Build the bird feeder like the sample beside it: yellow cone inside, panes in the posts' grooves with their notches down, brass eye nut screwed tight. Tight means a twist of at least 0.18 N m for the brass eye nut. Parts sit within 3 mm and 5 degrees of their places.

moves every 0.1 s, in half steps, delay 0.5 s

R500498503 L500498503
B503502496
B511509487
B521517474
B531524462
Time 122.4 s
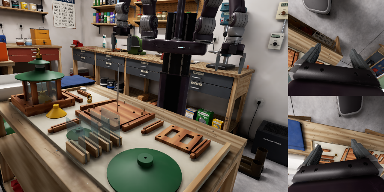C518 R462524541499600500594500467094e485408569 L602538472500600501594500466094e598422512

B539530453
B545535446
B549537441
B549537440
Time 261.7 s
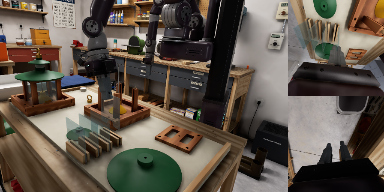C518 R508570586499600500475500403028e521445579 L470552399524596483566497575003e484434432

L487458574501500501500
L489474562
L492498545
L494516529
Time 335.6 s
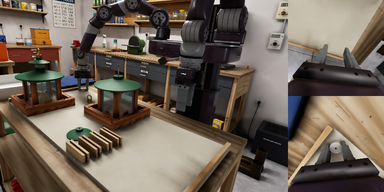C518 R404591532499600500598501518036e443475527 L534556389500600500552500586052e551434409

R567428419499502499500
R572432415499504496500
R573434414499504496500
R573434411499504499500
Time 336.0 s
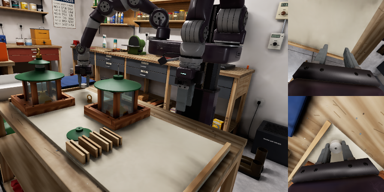C518 R408580527498600501598502518036e446461522 L534556389500600500552500586052e551434409

R573436411499504499500
R575436413
R575436413497504497500
R573434411
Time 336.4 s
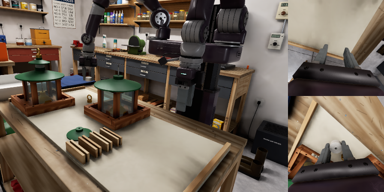C518 R420567511498600501599502515036e452448513 L535556389500600500552500586052e551434409

R572434413499504499500
R572436413
R572436413497504497500
R569438415
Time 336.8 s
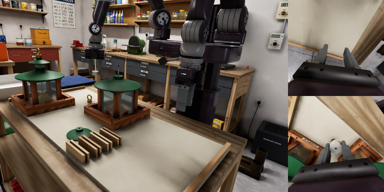C518 R437552490498600501599502512036e469430499 L535556389500600500552500586052e551434409

R564446422
R560454429500502497500
R551466440
R543478450
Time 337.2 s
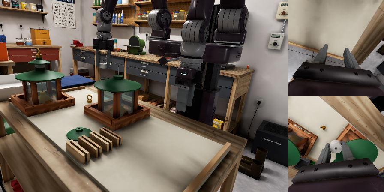C518 R452538470498600500600502509036e484420492 L535556389500600500552500586052e551434409

R533494462
R521508475
R510516488
R503514497
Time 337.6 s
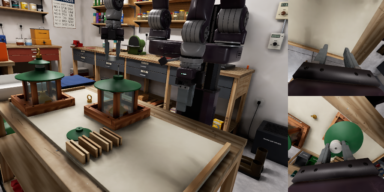C518 R464528456498600500600502508036e493416489 L535556389500600500552500586052e551434409

R501508501
hold
hold
hold
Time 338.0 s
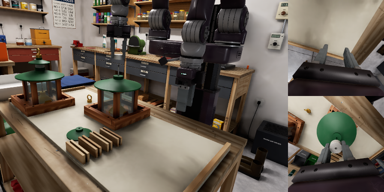C518 R471526447499600500600501507036e496417485 L535556388500600500552500586052e551434409

hold
hold
hold
hold
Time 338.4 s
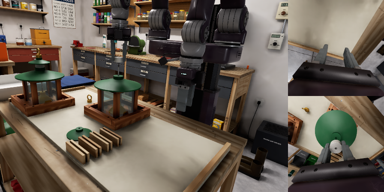C518 R471529446499600500600501507036e495418484 L535556389500600500552500586052e551434409

hold
R500500503
hold
R500498503
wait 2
R503500503
R501504504
R501506504503500500500
R501508504
R500508503
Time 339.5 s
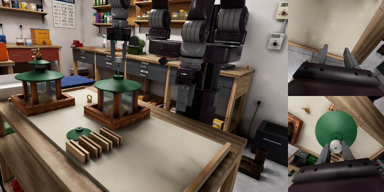C518 R471529446499600500600501508036e495418484 L535556389500600500552500586052e551434409

R500510503
R501510501
R501508501
R499508501
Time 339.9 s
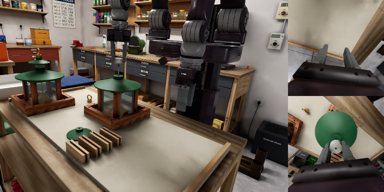C518 R471530447499600501600501507036e495419483 L535556389500600500552500586052e551434409

R500510503
R501510501
R501508501
R500506503
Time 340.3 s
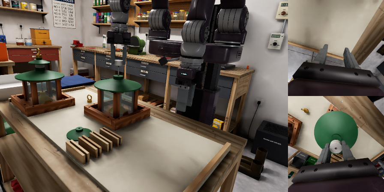C518 R471533447499600501600501507036e494420482 L535556388500600500552500586052e551434409

hold
hold
hold
R500512503
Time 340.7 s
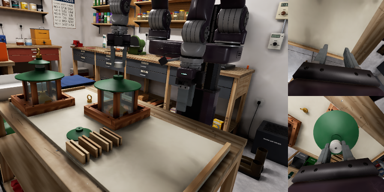C518 R471535447499600501600501508036e493421481 L535556388500600500552500586052e551434409

R500526503
R500534503
R499534501
R500524503
R501512501
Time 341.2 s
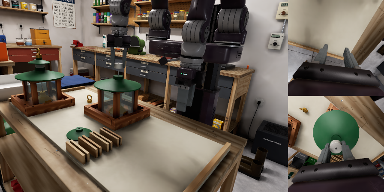C518 R471536447499600501600501507036e493422480 L535556388500600500552500586052e551434409

hold
hold
hold
R501498501500500500510
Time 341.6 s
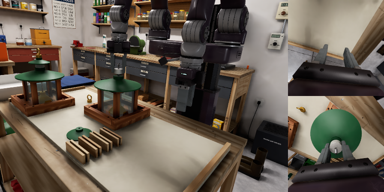C518 R471543447500600501600500508036e491426477 L535556388500600500552500586052e551434409

R500498503500500500509
hold
hold
hold
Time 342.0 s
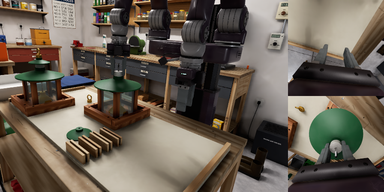C518 R471544447499600501600501508036e490427476 L535556389500600500552500586052e551434409

hold
R501488501
R501474501
R500456500
R497444497
R489440483497498500500
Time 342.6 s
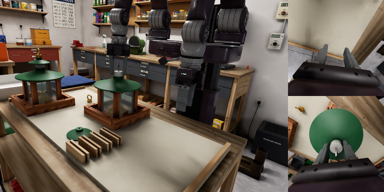C518 R471544447499600501600501508045e490427476 L535556389500600500552500586052e551434409

R480448464496498498500
R465474438493498498500
R451504417492496500500 L500500500
R446534408490494498500
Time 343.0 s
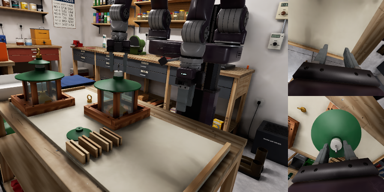C518 R471537447499600501600501508045e493421480 L535556388500600500552500586052e551434409

R449558411487494498500
R454578417486494499500
R458590425486494499500
R462598432487494501500
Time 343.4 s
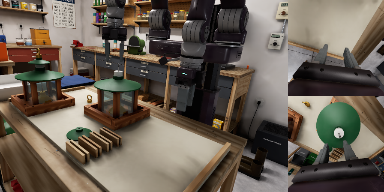C518 R465529436500600497600500509045e490423477 L535556389500600500552500586052e551434409

R466602439486494502500
R468598445487496501500
R474590454490498501500
R481580461
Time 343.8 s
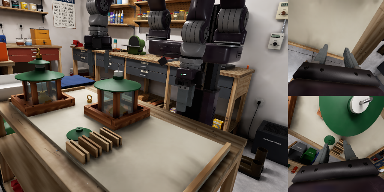C518 R454543417502599490599499514045e480441464 L535556388500600500552500586052e551434409

R487568468494500503500
R494556478496500501500
R498546489
R500532494
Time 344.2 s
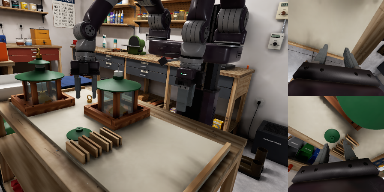C518 R446564404503598483598500518045e474464457 L535556388500600500552500586052e551434409

R500518497
R501506499
hold
hold
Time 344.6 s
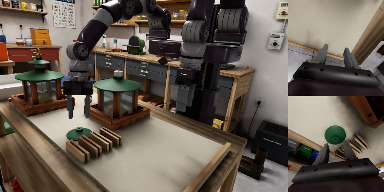C518 R443578397504598480598500518045e473480454 L535556388500600500552500586052e551433409

hold
hold
R503512500
R504524499
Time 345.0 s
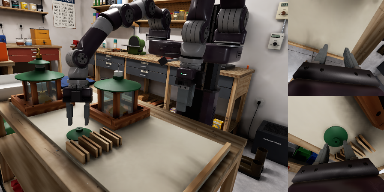C518 R443582396503598480598501518045e473483454 L535556388500600500552500586052e551434409

R504526499
R501518499
hold
R501500501
R501498501499500501460
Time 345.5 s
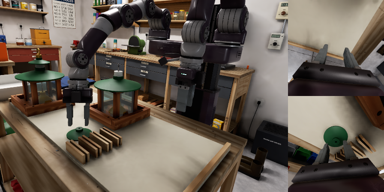C518 R443583396503598480598501518045e473485454 L535556388500600500552500586052e551434409

R501498501499500501460
R501498501500500500460
R501498501500500500490
R501498501500500500490
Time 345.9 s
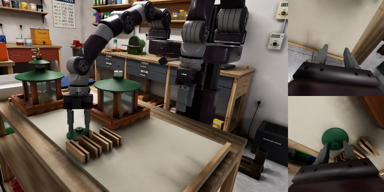C518 R444587396503598480598501518045e473490454 L535557388500600500552500586052e551434409

R501498501500500500490
hold
hold
hold
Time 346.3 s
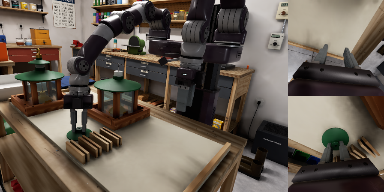C518 R444587395503598480598501518024e474490454 L535556388500600500552500586052e551434409

hold
R500484506
R500468508
R501446510
R502422511
R501396516500502500500
R503378521501504499500
R509370527501504499500
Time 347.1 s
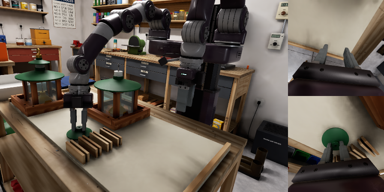C518 R443584396502598479598501518024e473486454 L535557388500600500552500586052e551434409

R511372533501504499500
R515380540501504499500
R523388549501504499500
R535414562503504497500
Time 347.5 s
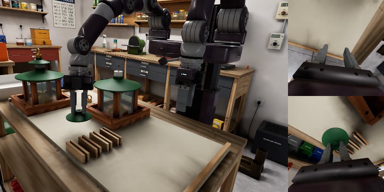C518 R444563399502598479599502516024e474464456 L535557388500600501552499586052e551434409

R545438573504504499500
R554448586503504500500
R562450598501504499500
R561454599501504499500
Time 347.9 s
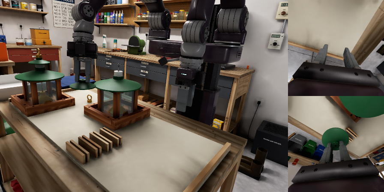C518 R447538407501598478599502513024e479440465 L535557388500600501552499586052e551434409

R557460592503504497500
R549472577
R541486563
R529506544
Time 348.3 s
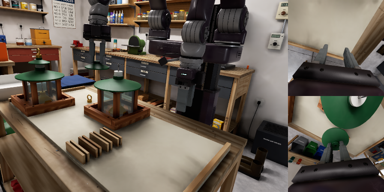C518 R458526425500598478600502510024e488423479 L535557388500600501552499586052e551434409

R519522529
R509524516
R504516507
R501508501
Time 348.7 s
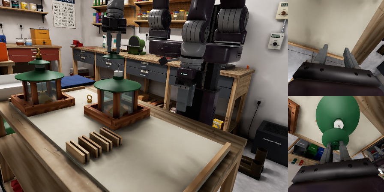C518 R469520442500598479600501508024e497414492 L535556389500600501552500586052e551434408

hold
hold
hold
hold
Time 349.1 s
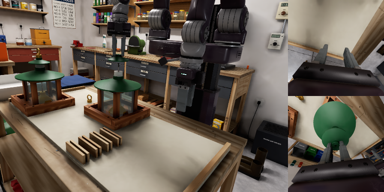C518 R471524445501598480600501508024e497415493 L535557388500600500552500586052e551434409

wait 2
R503500503
R503506503
R501508501
R501510501499500501500
R501510501
R501510501
